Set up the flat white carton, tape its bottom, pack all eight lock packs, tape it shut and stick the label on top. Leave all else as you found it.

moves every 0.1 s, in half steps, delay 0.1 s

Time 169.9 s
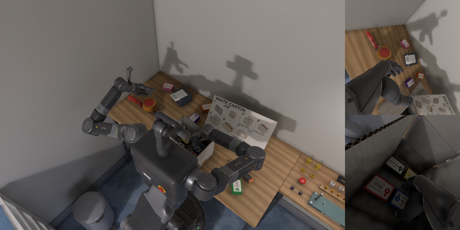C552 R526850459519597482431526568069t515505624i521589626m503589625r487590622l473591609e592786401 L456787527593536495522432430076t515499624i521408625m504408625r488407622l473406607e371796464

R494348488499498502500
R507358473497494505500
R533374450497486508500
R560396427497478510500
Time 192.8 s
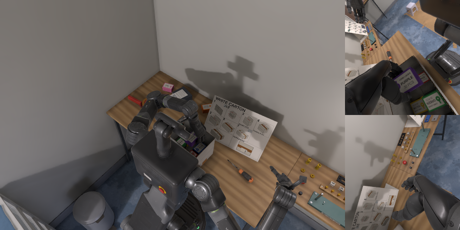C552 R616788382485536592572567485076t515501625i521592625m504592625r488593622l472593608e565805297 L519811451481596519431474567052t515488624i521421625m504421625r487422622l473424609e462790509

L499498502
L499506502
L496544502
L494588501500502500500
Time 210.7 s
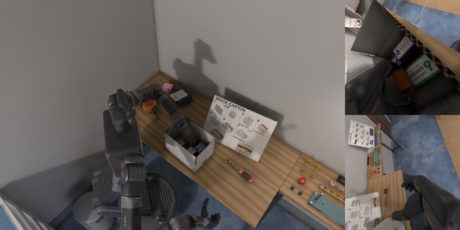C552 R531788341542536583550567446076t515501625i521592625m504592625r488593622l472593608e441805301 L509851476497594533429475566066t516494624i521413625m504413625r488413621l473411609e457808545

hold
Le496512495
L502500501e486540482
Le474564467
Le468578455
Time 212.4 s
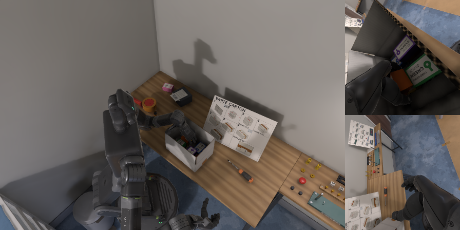C552 R531788340542536583550567446076t515501625i521592625m504592625r488593622l472593608e441805301 L509851476496595532429475566066t515494624i521413625m504413625r488413621l473412610e441844506

L501458498e535486510
L501412496t500502500i500498500m500498500r500497500l499496499e574464531
L503382492t500505500i500495500m500495500r500495500l499494498e604430567
L503384490r500495500e613396596
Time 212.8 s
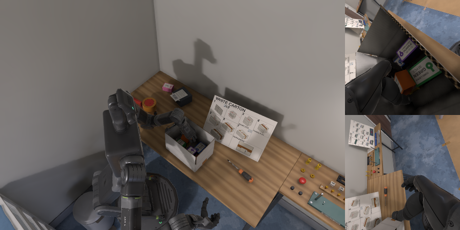C552 R531787341542536583550567446076t515501625i521592625m504592625r488593622l472593608e441805301 L509844475497595532429475566067t515494624i521412625m504412625r488412621l473411609e447842508

L502386487e613372600
L499396487e597372577
L497430490499500502500e560414540
Le526460516
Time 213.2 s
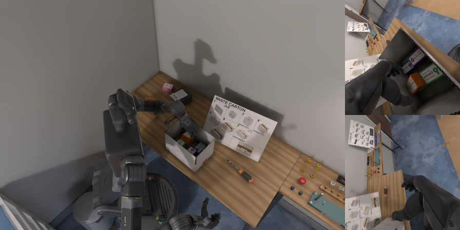C552 R532788341542536583550567446076t515501625i521592625m504592625r488593622l472593608e441805301 L510820472497594533429475566076t515498624i521408625m504408625r488407621l472406608e470816526

hold
hold
L502498504
hold
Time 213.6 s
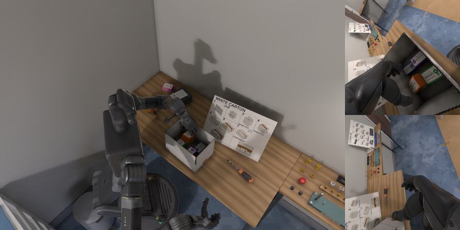C552 R531788341542536583550567446076t515501625i521592625m504592625r488593622l472593608e441805301 L509818472497594533429475566076t515498624i521408625m504408625r488407621l472406608e471815527

hold
L502498501
hold
hold
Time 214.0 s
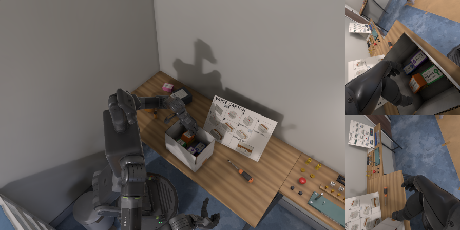C552 R532788341542536583550567446076t515501625i521592625m504592625r488593622l472593608e441805301 L509818472497594533429475566076t515498624i521408625m504408625r488407621l472406608e471815527

hold
L523488495489508512500e515476506
L547474489481514523500e531452512
L559462486474514526500e537434514
L558458485475510521500e534434514
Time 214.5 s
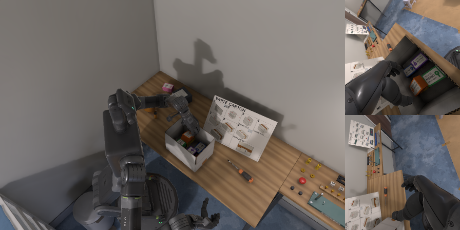C552 R531788341542536583550567446076t515501625i521592625m504592625r488593622l472593608e441805301 L514815470489596526436474572076t515498624i521408625m504408625r488407621l472406608e475808529

L551454487475502511500e524436517
L547450492476496503500e518452513
L541448497477488494500e509470509
L538450505480482490500
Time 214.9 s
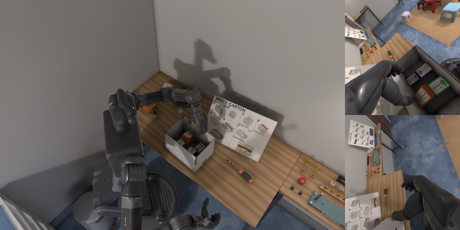C552 R532788341542536583550567446076t515501625i521592625m504592625r488593622l472593608e441805301 L524806467483598510438481576076t515498624i521408625m504408625r488407621l472406608e479798531

L534454514480474486500
L533460523483468483500
L528466533482464480500
L525470540482462480500
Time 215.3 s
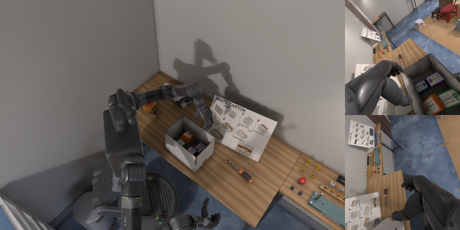C552 R532788341542536583550567446076t515501625i521592625m504592625r488593622l472593608e441805301 L531798469492600496424497565076t515498624i521408625m504408625r488407621l472406608e477798534

L522476552482458480500
L517482562484456481500
L512492575483454483500
L510502586483452483500e439536530
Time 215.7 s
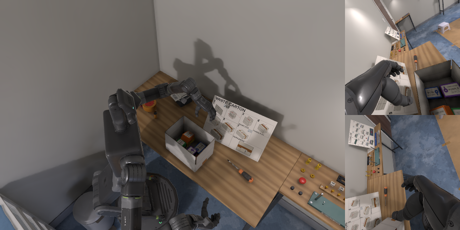C552 R532788341542536583550567446076t515501625i521592625m504592625r488593622l472593608e441805301 L536794478508598484410514541076t515498624i521408625m504408625r488407621l472406608e468801541

L507514601483450486500e426542531
L502524610484448491500e422536530
L497534621486448495500
L493542623488450499500
